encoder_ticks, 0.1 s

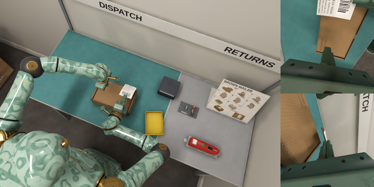R joints 62 30 -96 116 10 -102 37, 515 -71 156, 96 7 -27, 27 1 96, 0. L joints 110 12 -121 82 121 -73 0, 541 63 163, 15 1 -99, -99 -7 -15, 0. Torso joints 361. Base. Camera 157 -275 1235, 36 11 -93, 41 -91 5
2759,2386,954,3373,2167,889,2470,0,3300,2182,667,2983,3420,1220,2052,0,361,0,0,2048

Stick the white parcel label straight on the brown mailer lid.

2719,2301,962,3348,2171,821,2474,0,3300,2182,667,2983,3420,1220,2051,0,361,0,0,2048
